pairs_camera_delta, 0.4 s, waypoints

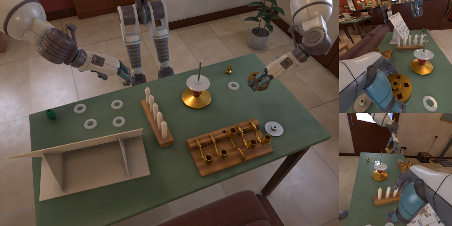R -208 -134 967, 8 33 94, 98 14 -13, 64, tips 22 16 153, 33 100 155, 9 100 154. L 395 -146 1100, -28 33 90, 71 -56 43, 83, tips 21 -5 153, 34 -108 155, 9 -108 154. Base. Camera 941, 0 -62 -79

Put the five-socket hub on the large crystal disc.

R: position x=-1 y=+0 z=+2 rotation rx=+0.0 ry=+0.0 rz=+0.0 grip=-1 thumb thumb_x=+0 thumb_y=+0 thumb_z=+0 index index_x=+0 index_y=+0 index_z=+0 | L: position x=-130 y=-73 z=-68 rotation rx=+0.1 ry=-0.5 rz=+0.3 grip=-15 thumb thumb_x=+3 thumb_y=-34 thumb_z=-3 index index_x=-1 index_y=+16 index_z=-1 middle middle_x=+0 middle_y=+18 middle_z=-3 | base forward=+0 left=+0 turn_left=+0.0
